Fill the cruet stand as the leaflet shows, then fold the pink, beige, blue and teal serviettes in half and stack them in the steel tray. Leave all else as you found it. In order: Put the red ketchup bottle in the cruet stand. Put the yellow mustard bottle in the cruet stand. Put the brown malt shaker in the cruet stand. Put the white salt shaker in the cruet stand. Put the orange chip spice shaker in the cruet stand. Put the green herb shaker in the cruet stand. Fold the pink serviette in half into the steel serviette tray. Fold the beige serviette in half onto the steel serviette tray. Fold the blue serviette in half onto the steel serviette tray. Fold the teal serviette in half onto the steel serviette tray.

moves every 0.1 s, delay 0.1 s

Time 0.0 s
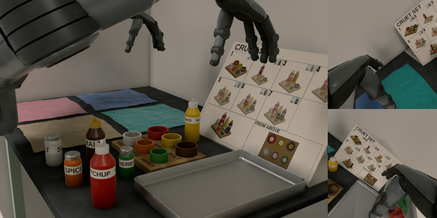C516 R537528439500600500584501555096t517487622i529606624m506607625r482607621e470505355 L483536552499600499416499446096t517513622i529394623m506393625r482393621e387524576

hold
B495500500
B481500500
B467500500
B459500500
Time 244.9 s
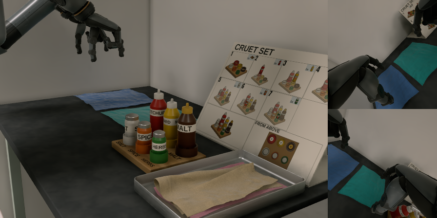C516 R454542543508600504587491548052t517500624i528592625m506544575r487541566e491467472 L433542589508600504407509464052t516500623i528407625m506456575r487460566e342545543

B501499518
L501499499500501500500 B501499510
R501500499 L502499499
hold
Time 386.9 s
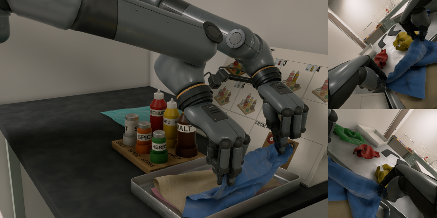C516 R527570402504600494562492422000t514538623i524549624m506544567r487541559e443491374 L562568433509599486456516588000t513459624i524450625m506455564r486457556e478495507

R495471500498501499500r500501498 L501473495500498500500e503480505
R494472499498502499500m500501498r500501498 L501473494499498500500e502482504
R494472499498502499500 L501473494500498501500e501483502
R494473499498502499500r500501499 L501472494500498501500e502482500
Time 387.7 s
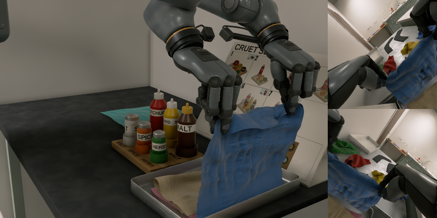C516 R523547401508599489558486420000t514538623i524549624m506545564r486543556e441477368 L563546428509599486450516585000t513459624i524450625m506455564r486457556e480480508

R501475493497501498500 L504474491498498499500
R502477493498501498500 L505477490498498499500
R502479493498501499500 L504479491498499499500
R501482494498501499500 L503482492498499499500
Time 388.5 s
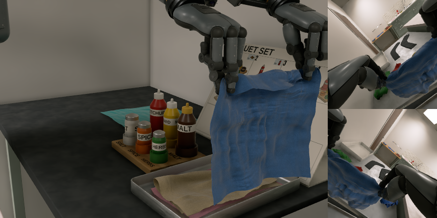C516 R524531396511598483556480420000t514538623i524549624m506545564r486543556e440469366 L566529421511598483447521582000t513459624i524450625m506455564r486457556e480474505

R500499499
hold
hold
hold
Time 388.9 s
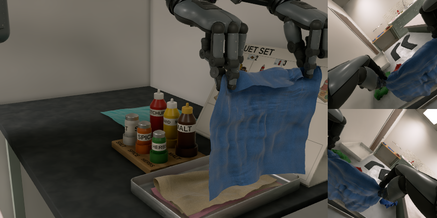C516 R525530396511598483556480420000t514538623i524549624m506545564r486543556e440469366 L566529421511598483447521582000t513459624i524450625m506455564r486457556e480474505

hold
hold
hold
hold
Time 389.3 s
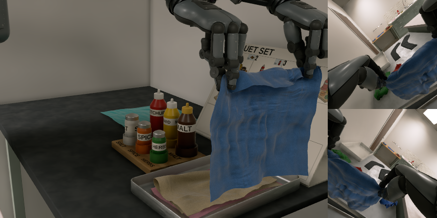C516 R525530396511598483556480420000t514538623i524549624m506545564r486543556e440469366 L566529421511598483447521582000t513459624i524450625m506455564r486457556e480474505

hold
hold
hold
hold
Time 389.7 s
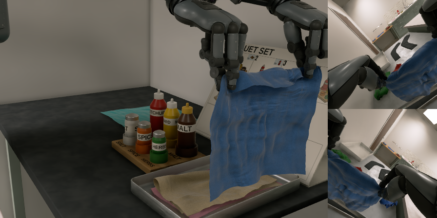C516 R525530396511598483556480420000t514538623i524549624m506545564r486543556e440469366 L566529421511598483447521582000t513459624i524450625m506455564r486457556e480474505

hold
hold
hold
R500503500499501499500 L500502500
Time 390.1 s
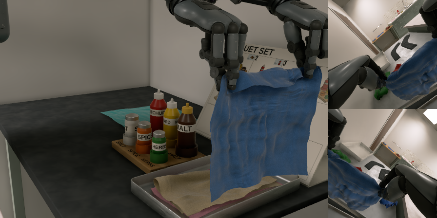C516 R525530396511598483556480420000t514538623i524549624m506545564r486543556e440469366 L566529421511598483447521582000t513459624i524450625m506455564r486457556e480474505

R500507499 L501506499
R501512498 L501510499499500499500
R502515497 L501513498
R502518497 L501516498
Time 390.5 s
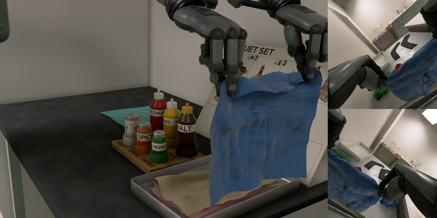C516 R525534395512598482555479419000t514538623i524549624m506545564r486543556e440471366 L566532421512598482447522582000t513459624i524450625m506455564r486457556e480477504

R501519498 L500517499
R498517503 L497515504
R494513509501499500500 L494511509501500500500
R490507515502499501500 L490507516502500501500
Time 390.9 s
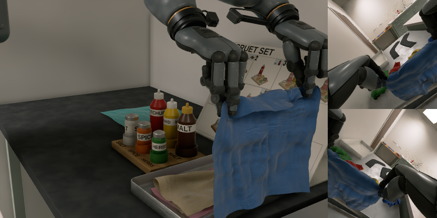C516 R525542396511598482555479419000t514538623i524549624m506545564r486543556e441475367 L566539421512598482447522582000t513459624i524450625m506455564r486457556e480479505

R487504519503500502500 L487504519503500502500e498488519
R487503521503501502500 L486502520503500503500
R487504521503500502500 L487502520503500503500
R487504520504500503500e501507502 L487505520504500502500
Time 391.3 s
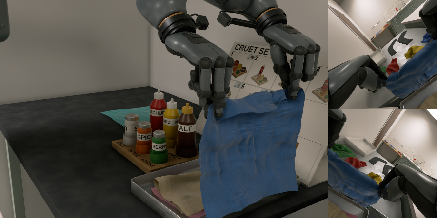C516 R519544405509599487556484419000t514538623i524549624m506545564r486543556e442475369 L560541431509599487447516583000t513459624i524450625m506455564r486457556e479475514

R488505519504500503500 L487505520504500502500
R488506519503500502500 L487506519503500503500
R488507519503500502500 L488506519503500503500
R488507519503500502500 L487507520503500502500
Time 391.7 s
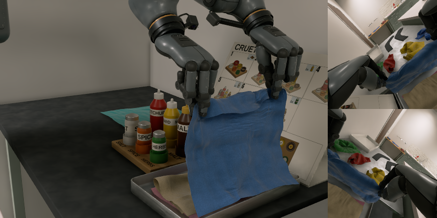C516 R514547413506599491557490418000t514538623i524549624m506545564r486543556e442478370 L555543438506599491446510584000t513459624i524450625m506455564r486457556e477472522

R488508518503500502500 L487507519503500502500e495491513
R488509518504500503500 L488509518504500503500
R489511517504500503500 L489510517504501503500
R490512516504500502500 L489512517504500503500
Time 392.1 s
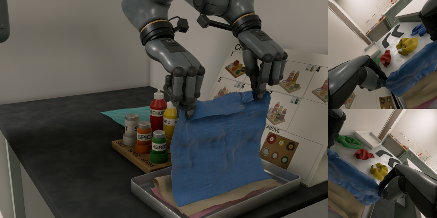C516 R508551422501600497557497418000t514538623i524549624m506545564r486543556e443481373 L549548448502600497446503584000t513459624i524450625m506455564r486457556e474470527

R490513516504500502500 L489513516504500502500
R491512513503500502500 L491512514504500502500
R493510510503500502500 L493510510503500502500
R496508507 L495508507502500502500
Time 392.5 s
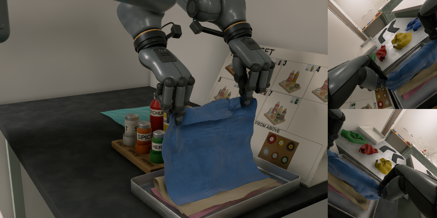C516 R504556427499600501557502418000t514538623i524549624m506545564r486543556e444484375 L545552454499600502446498584000t513459624i524450625m506455564r486457556e473470530

R497507505502500501500 L497507505
R498505503 L498504503501500501500
R498503502501500501500 L498503502
L499501501501500500500
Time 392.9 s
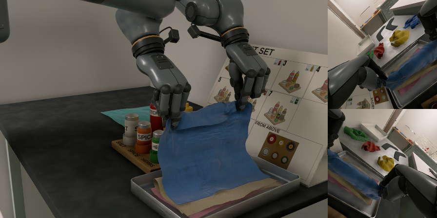C516 R503558429498600504557505418000t514538623i524549624m506545564r486543556e444486375 L544555456497600504446495584000t513459624i524450625m506455564r486457556e473470531

hold
hold
hold
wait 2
R501497498 L501498498
